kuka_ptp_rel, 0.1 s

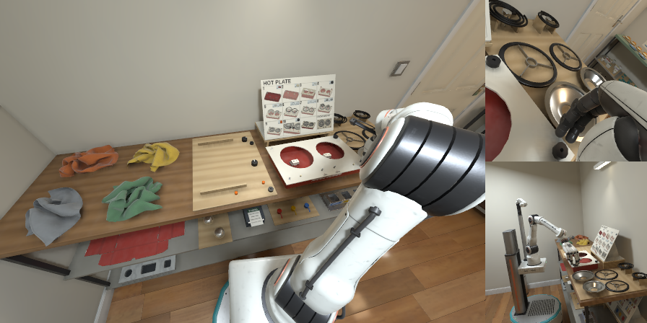R joints 45 13 100 -26 36 16, 507 -468 91, 0 -1 -100, 51 -86 1, 36, tips 17 39 176, 35 95 178, 11 98 178, -14 57 85, -31 57 76. Torso joints 432. Base. Head -5 45. Camera 22 147 622, 70 -6 -71, -9 -100 0

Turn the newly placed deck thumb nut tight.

GRIP(35.1)
SET_thumb({thumb_x 1.3, thumb_y 0.3, thumb_z -0.2})
SET_index({index_x 0.4, index_y -1.8, index_z -0.3})
